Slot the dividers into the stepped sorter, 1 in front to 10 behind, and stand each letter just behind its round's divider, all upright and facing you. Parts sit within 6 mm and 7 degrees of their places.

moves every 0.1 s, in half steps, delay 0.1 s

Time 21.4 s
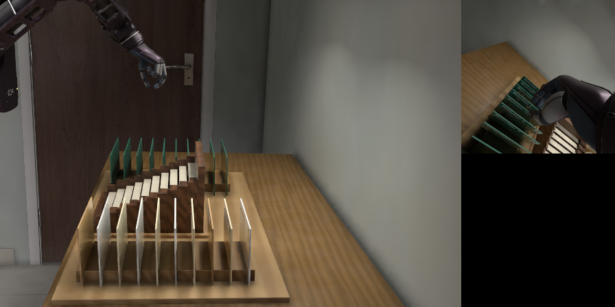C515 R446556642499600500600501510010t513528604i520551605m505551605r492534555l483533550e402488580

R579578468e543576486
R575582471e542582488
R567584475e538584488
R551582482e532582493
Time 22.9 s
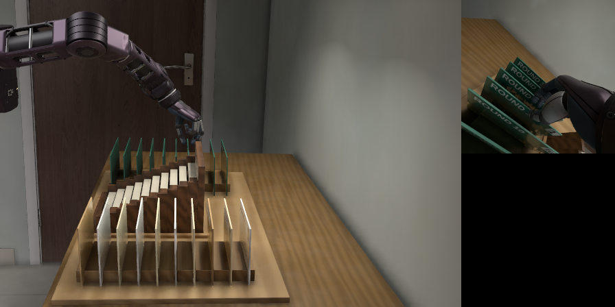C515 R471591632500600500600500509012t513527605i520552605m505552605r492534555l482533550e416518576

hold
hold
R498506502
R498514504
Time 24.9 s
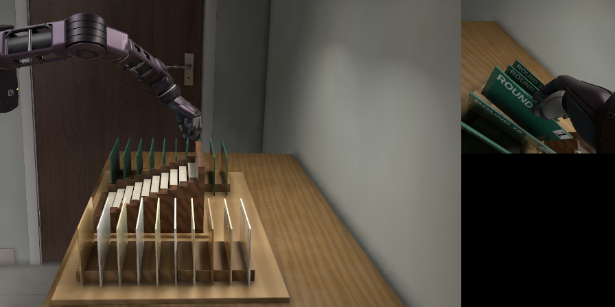C515 R471586632500600500600500509000t513535604i520546605m506545606r492534552l483533547e416518575

R485390471500500494500r500500498l500500498
R476398451500500492500
R461424432500500494500i499493498r500500498l500501498
R446448418500500496500
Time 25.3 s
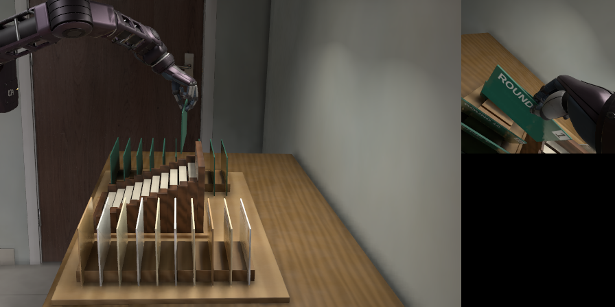C515 R468566626504600500599496509000t513535604i519546605m506545605r492533550l482533545e410507566

R436470411e440484405
R432488407r500501499l500501499e436496403
R430502409e432512403
R430512409e428526405
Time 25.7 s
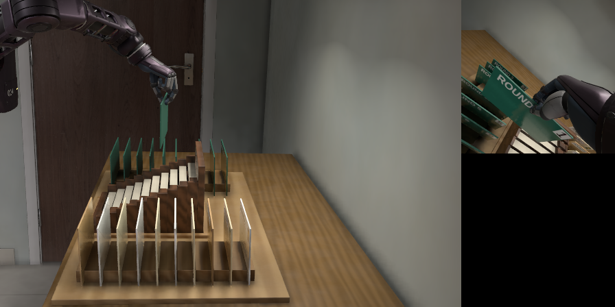C515 R457559608507600500599493509000t513535604i520546605m506545605r492534548l482534544e398503547

R430520409e422544405
R430524409r499501499e418568408
R432530409
R434538409
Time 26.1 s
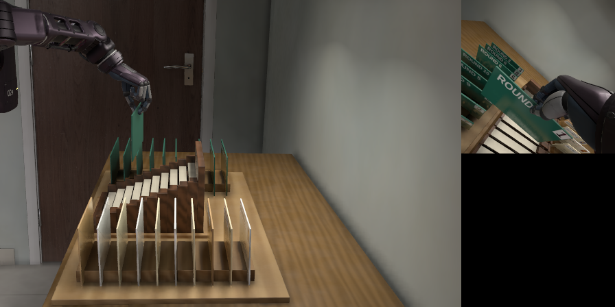C515 R441563586507600501599493509000t513535604i520546605m506545605r492535548l482535543e382512527

R438548415
R444556422
R457564440
R470566459
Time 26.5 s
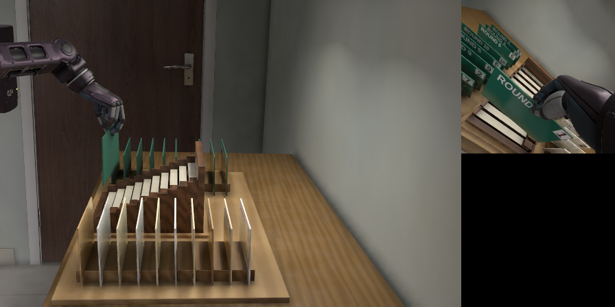C515 R430571570507600501599493509000t513535604i520546605m506545605r491535547l482535543e362530514

R485556479
R496536494
R500518502
Rt501512496r500501500
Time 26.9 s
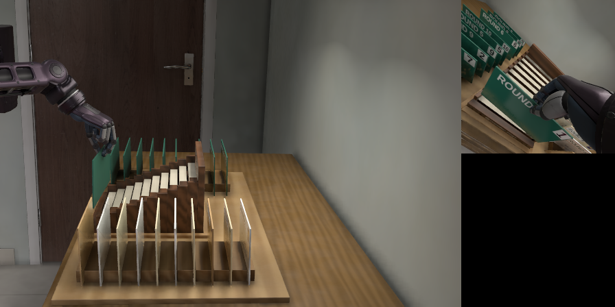C515 R426583564506600500599494509000t513535604i520546605m506545605r491535547l482535543e354538512

hold
hold
hold
hold
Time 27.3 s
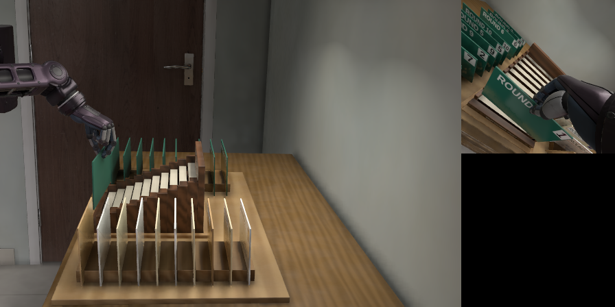C515 R426583564506600500599494509000t513534605i520546605m506545605r491536547l482535543e354538512

R502500502
hold
R502500502
hold
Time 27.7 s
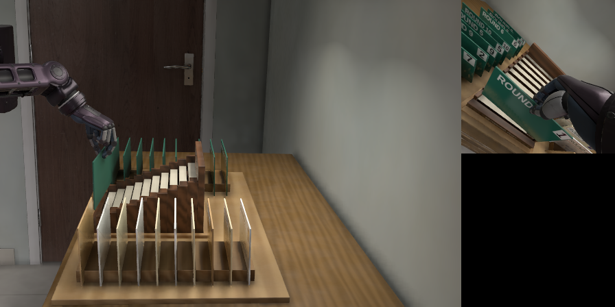C515 R426584564506600500599494509000t513534605i520546605m506545605r491536547l482535543e354538512

hold
hold
R498498500504498502500
R496496496510494502500
R494496492514492501500e468514495
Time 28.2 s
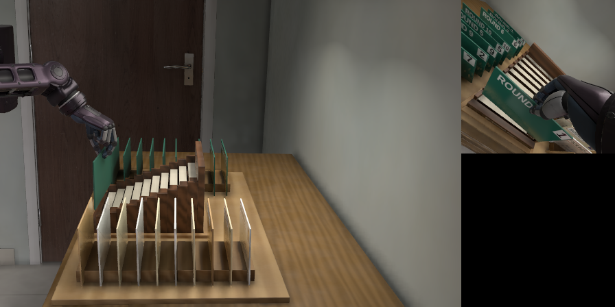C515 R426583564506600501599494510000t513534605i520546605m506545605r491536547l482535543e354538512

R494500492512492501500
R498506494508496502500
R500510498
R504508498504494500500
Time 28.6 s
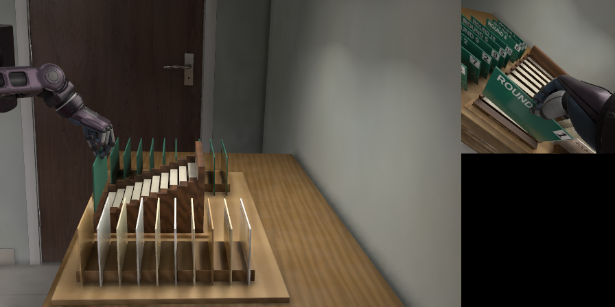C515 R425583563504599509599494514000t513534605i520546605m506545605r491536547l482535543e348540512

R508504498502486500500
R508502498500482500500
R506506500500488500500
R502508500
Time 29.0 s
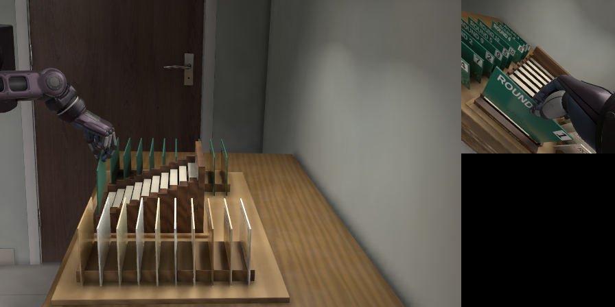C515 R426585562503599511597494522000t513534605i520546605m506545605r491536547l482535543e348541512

R500510498
R500512498
R500512498
R500510498
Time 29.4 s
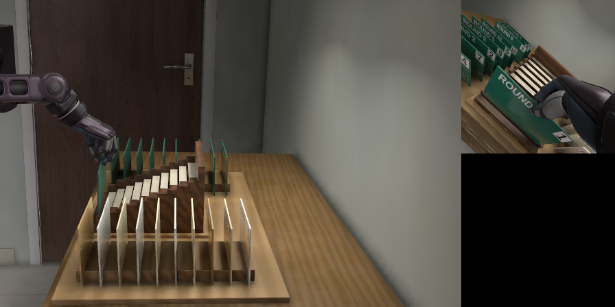C515 R427587561503599512597494524000t513534605i520546605m506545605r491536547l482535543e348541512

R502508500500506500500
R504506500500512500500t499512495
R502508502500512500500
R500510504498508498500
